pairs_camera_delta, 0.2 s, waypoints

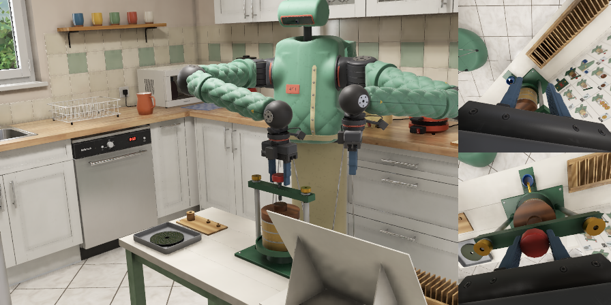R 160 86 1670, 5 97 24, 68 14 -72, 47. L 374 47 1598, 4 97 24, -28 24 -93, 46. Base. Camera 762, -5 -97 -24

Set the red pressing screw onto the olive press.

R: position x=+0 y=+6 z=+2 rotation rx=+0.3 ry=+0.5 rz=-0.2 grip=+15 | L: position x=+0 y=+0 z=+0 rotation rx=+0.0 ry=+0.0 rz=-0.1 | base forward=+0 left=+0 turn_left=+0.0
